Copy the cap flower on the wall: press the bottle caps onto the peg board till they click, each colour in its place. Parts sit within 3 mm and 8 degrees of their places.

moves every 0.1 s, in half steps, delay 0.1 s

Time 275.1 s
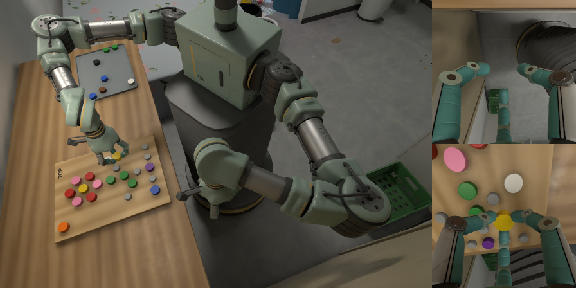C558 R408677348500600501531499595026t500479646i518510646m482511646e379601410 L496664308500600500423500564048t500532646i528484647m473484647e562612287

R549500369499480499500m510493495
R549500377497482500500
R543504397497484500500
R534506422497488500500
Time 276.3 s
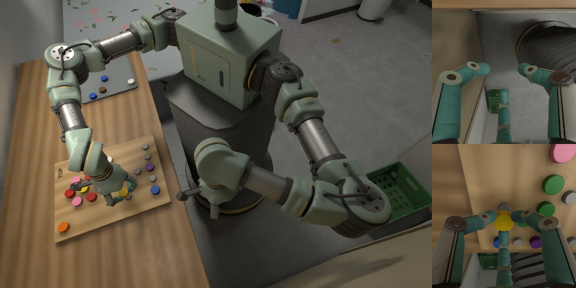C558 R418679321500600500517500598026t500479646i518510646m481510646e394604386 L496664308500600500423500564048t500532646i528484647m473484647e562612287

R494530505
R496536504i489493495m511494495
R497534503
R500530503
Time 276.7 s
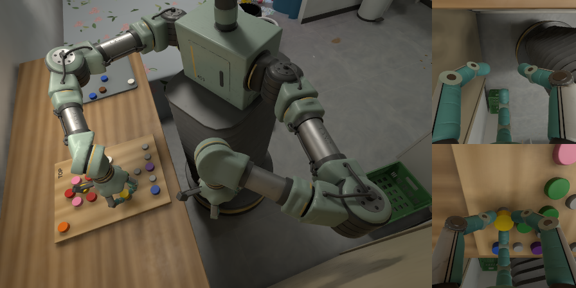C558 R417683321500600500518500598026t500479646i518510646m482510646e394607386 L496664308500600500423500564048t500532646i528484647m473484647e562612287

R500522503
R500516503
hold
hold
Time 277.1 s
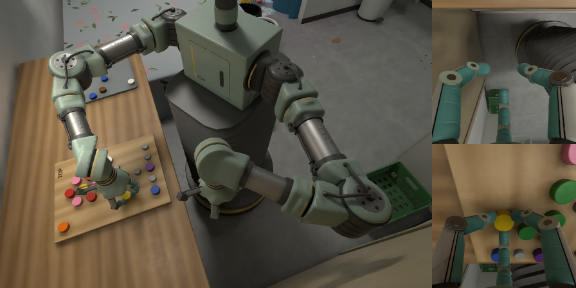C558 R417688321500600500517500598026t500479646i518510646m482511646e394610385 L496664308500600500423500564048t500532646i528484647m473484647e562612287

hold
R497504503t500513494i484490491m515490492
R497508503t500525485i470483478m529482479
R498514504t500536474i459476460m541476461
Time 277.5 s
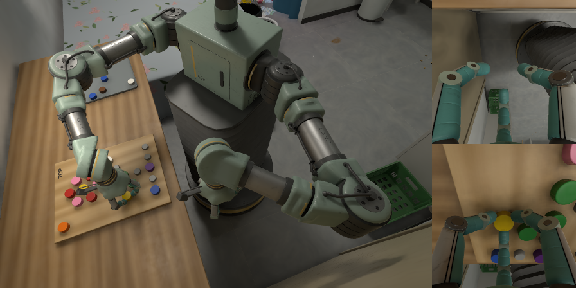C558 R417688321500600500517500598025t500480645i517510645m482510645e394610385 L496663308500600500423500564048t500532646i528484647m473484647e562612287

R498518504
R498522504i460476462
R498526504t500534476m541476462
R498526504i460476463
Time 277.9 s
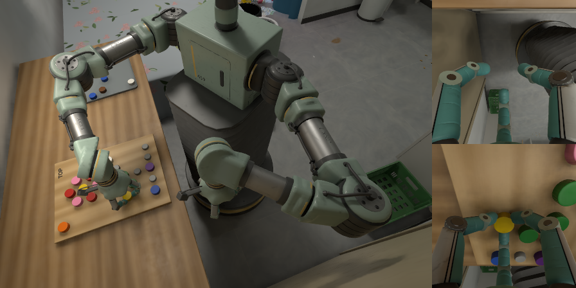C558 R417689321500600500518500598023t500481644i516510644m482510644e394611385 L496663309499600500423500564048t500532646i528484647m473484647e562612287

hold
hold
R497516506t500527484i467481474m534480474
R497508506t500510496i487492494m513492494
R497504506t500499500i500500501m500500501
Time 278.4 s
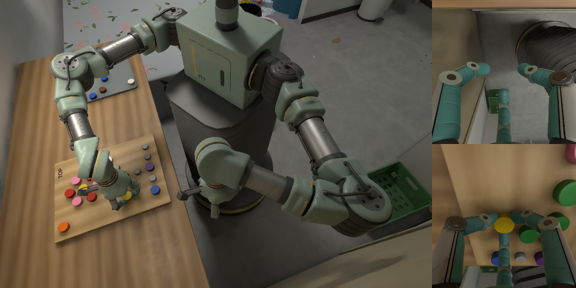C558 R417689321500600500518500598024t500481644i517510644m482511645e394611385 L496664309500600500423500564048t500532646i528484647m473484647e562612287

R497502506t500498500i501501500m499500500
R498498504t500497500i502501500m498501500
R498490504t500501500i500500499m501499500
R497470506t500499500i501501500m500501500
